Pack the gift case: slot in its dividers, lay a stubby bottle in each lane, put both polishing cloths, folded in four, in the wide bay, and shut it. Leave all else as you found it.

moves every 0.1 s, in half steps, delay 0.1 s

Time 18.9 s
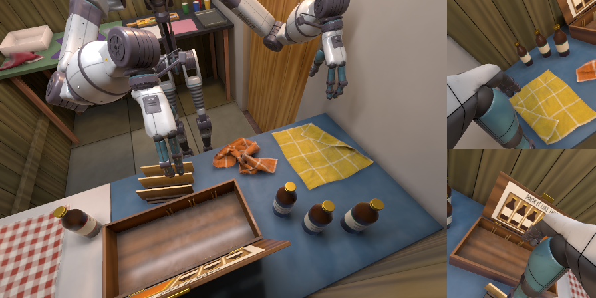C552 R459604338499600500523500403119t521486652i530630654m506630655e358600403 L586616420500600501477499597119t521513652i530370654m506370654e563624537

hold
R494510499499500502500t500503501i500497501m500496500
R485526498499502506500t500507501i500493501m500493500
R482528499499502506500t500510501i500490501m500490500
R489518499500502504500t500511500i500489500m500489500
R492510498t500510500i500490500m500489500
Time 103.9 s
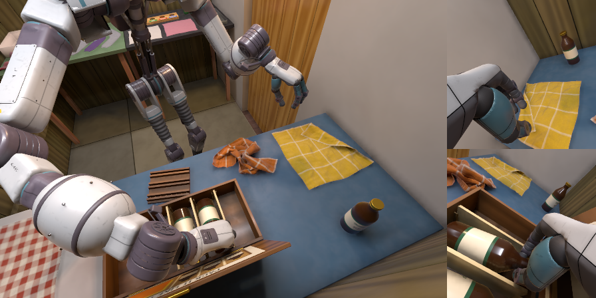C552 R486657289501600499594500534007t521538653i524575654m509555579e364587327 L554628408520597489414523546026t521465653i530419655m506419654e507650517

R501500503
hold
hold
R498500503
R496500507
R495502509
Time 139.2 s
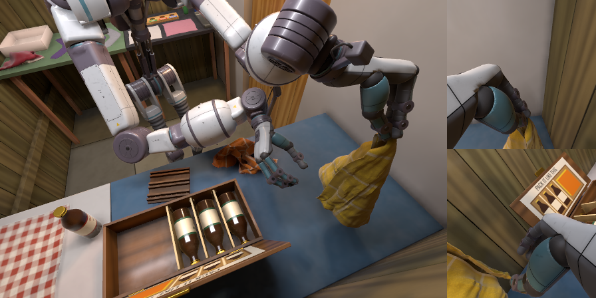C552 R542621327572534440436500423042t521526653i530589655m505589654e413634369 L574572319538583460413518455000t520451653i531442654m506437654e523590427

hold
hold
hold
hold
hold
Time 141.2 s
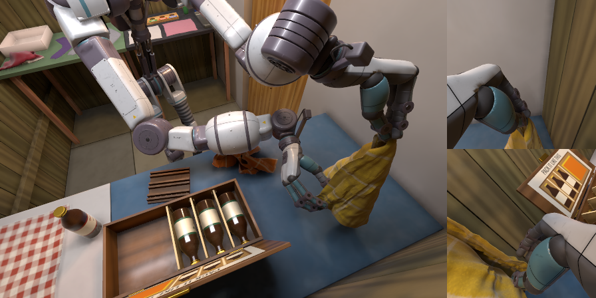C552 R560628311567526431429499430031t521532653i530583655m506583654e431628372 L574572319538583460413518455000t520451653i531442654m506437654e523590427

hold
hold
hold
hold
hold
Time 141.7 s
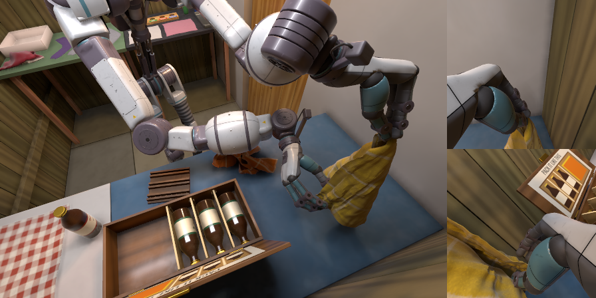C552 R559628311567526431429499430031t521532653i530583655m506583654e431628372 L574572319538583460413518455000t520451653i531442654m506437654e523590427

hold
hold
hold
hold
hold
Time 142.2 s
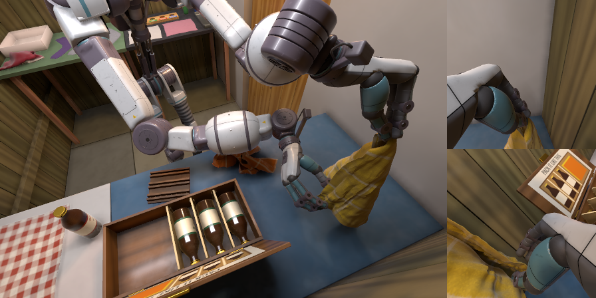C552 R559628311567526431429499430031t521532653i530583655m506583654e431628372 L574572319538583460413518455000t520451653i531442654m506437654e523590427

hold
Rt500503500i500497500m500498500
Rt500504500i500495500m500496500
Rt500504500i500495500
Rt500504500i500495500m500496500
Rt500503500i500495500m500496500
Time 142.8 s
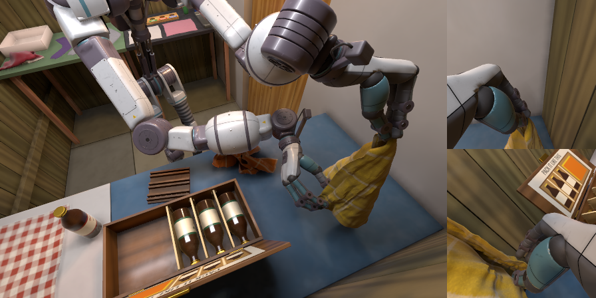C552 R559628311567526431429499430024t522535653i530579655m506580654e431628372 L574572319538583460413518455000t520451653i531442654m506437654e523590427

Rt500503500i500495500m500496500
Rt500503500i500495500m500496500
Rt500504500i500495500m500496500
Ri500494500m500496501
Rt500504500i500494499m500496500
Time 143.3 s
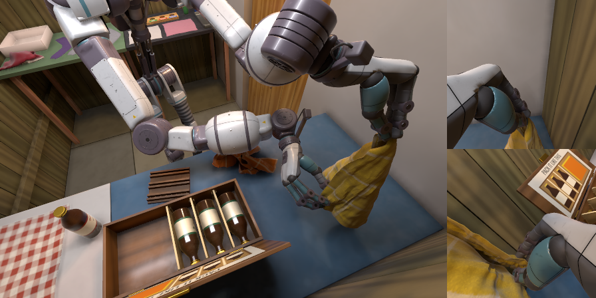C552 R559628311567526431429499430013t522540653i530572655m506574654e431628372 L574572319538583460413518455000t520451653i531442654m506437654e523590427

Rt500504500i500494500m500495500
Ri500495500m500495500
Rt499504500i500495500m500495500
Rt499504500i500495499m500495500
Rt500504500m500495500
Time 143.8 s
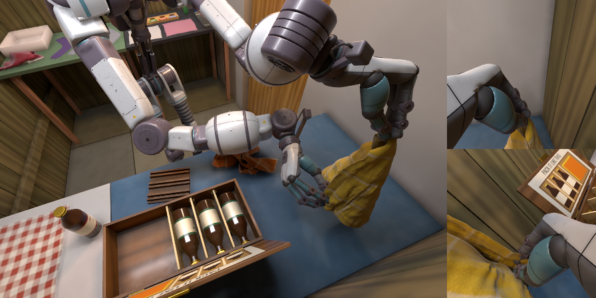C552 R559628311567526431429499430001t522545653i530564655m506568655e431628372 L574572319538583460413518455000t520451653i531442654m506437654e523590427

Rt500505500m500495500
Rt500506500m500496500
Rt501507498i499495498m500498499
Rt502519493i499486495m501494496
Rt504530488i498479491m501489494
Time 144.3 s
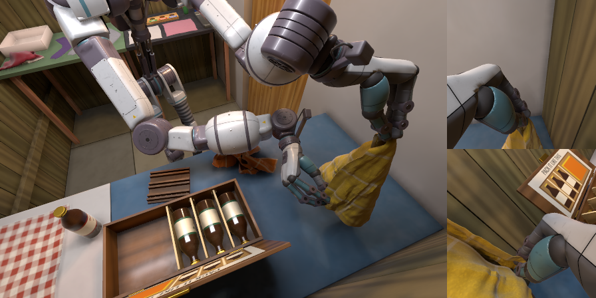C552 R559628311567526431429499430000t521546654i530564655m505563656e431628372 L574572319538583460413518455000t520451653i531442654m506437654e523590427

Rt504532486i498477490m501488494
Rm501489495
Rt504531487
hold
hold
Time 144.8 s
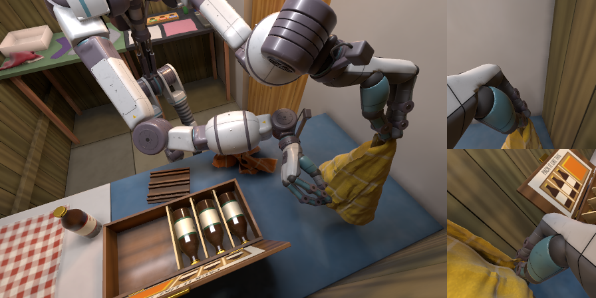C552 R559628311567526431429499430000t521548653i531561655m506562655e431628372 L574572319538583460413518455000t520451653i531442654m506437654e523590427

hold
hold
hold
hold
hold
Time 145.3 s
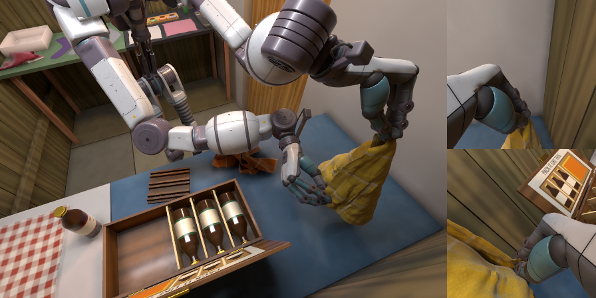C552 R559628311567526431429499430000t521548653i531561655m506562655e431628372 L574572319538583460413518455000t520451653i531442654m506437654e523590427

hold
L501500503
R495496504500496504500 L501502510502504501500
R491492511499490511500 L504504518504510500500
R483488518497484517500 L507506532506516497500
R480484523496480523500 L508508543508522498500
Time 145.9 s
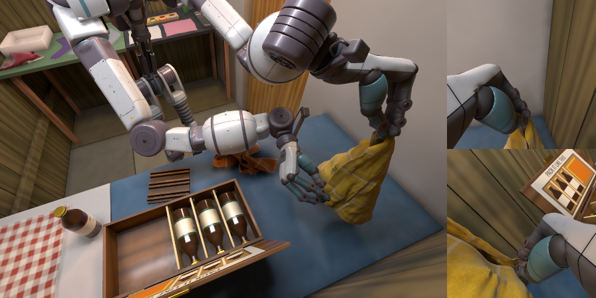C552 R558627313569530434432495427000t521548653i531561655m506562655e429629371 L574573321536584460411519459000t520451653i531442654m506437654e524591429

R478482527495476525500 L510512552510524499500
R478480527497474526500e447490459 L511510554511526497500
R476482526496476528500e448486457 L510514556512528495500
R478480527496476528500e454484460 L508514555511528497500
R480482528496474528500 L508516555513528498500
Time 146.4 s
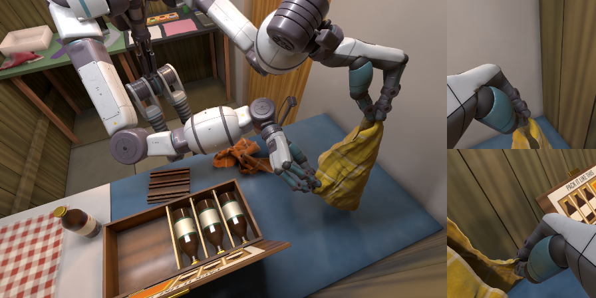C552 R552623320573545448453478415000t521548653i531561655m506562655e416627362 L576576335530587460405526484000t520451653i531442654m506437654e534600445

R481476526496474528500 L510514556513526498500e538518572
R481476526496474528500 L510514556513526498500
R483478527496474528500 L508518555513528498500
R483478527496474528500i498480491 L505520556511528497500
R483476527498476529500e476462461 L505520556511528497500
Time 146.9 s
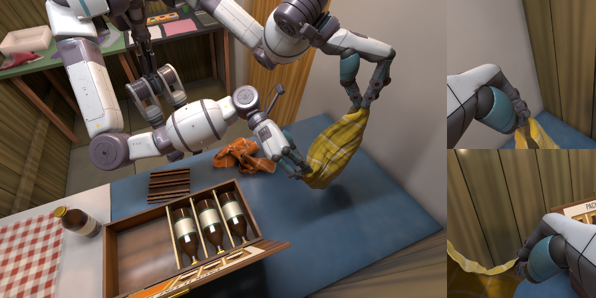C552 R547618329569562463481466408000t521548653i531561654m506562655e406622352 L578580350523590464405529512000t520451653i531442654m506437654e543606464

R484474525498476529500 L505520556512528500500
R486472524496474528500 L505518556512526500500
R488476525498474529500 L503522557513526498500
R487474527498474529500 L504520555511528497500
R489472528496474528500 L504518555511528497500e522496579
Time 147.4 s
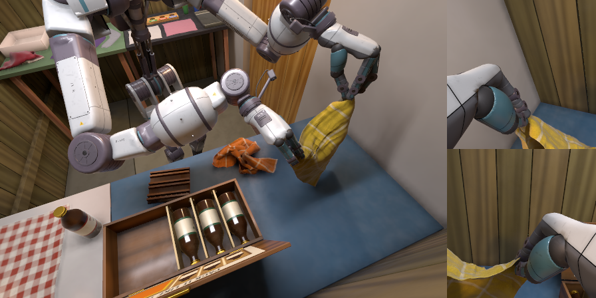C552 R543612336558578475512462408000t520548653i529561654m506562655e401612343 L578586366517594469412528538000t520451653i531442654m506437654e549610485

R492474527496476528500 L501520556513528498500
R492476527498476529500e507452472 L499520555513528498500
R492474527498474529500e508450473 L499520555513528498500
R493474526498474529500e511452476 L499520555513526498500
R493476528498476529500e515456481 L497520554510526499500
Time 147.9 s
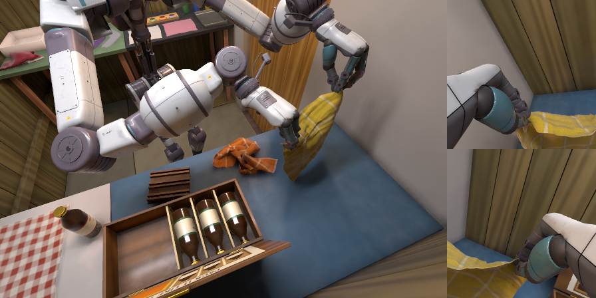C552 R539606344541590484542466416000t520548653i529561654m506562655e402601336 L578591381513596476426525562000t520451653i531442654m506437654e553609505

R495474529497476526500e519456483 L496520555510528499500
R495476529499476527500 L496520555513528498500
R496478528498476529500 L495518550513524498500
R498478524497478526500 L495514541510522499500
R498484520498482520500 L498514533507518499500
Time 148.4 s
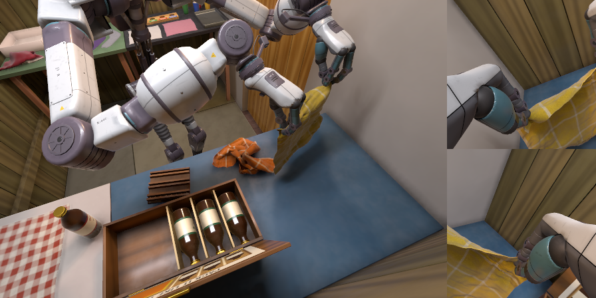C552 R537600352520597488567477429000t520548653i529561654m506562655e407589331 L577596395511598483444520580000t520451653i531442654m506437654e555605524

R499488513499488513500 L499510522504512500500
R499494506501494507500 L500504512
hold
R498500499
hold
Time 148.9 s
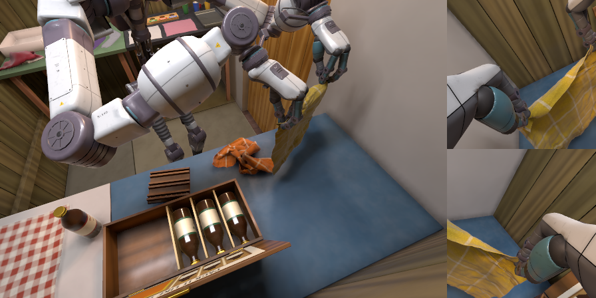C552 R537598355513599488574483434000t520548653i529561654m506562655e411585331 L576598400509598485450518585000t520451653i531442654m506437654e555603531

hold
hold
hold
hold
hold
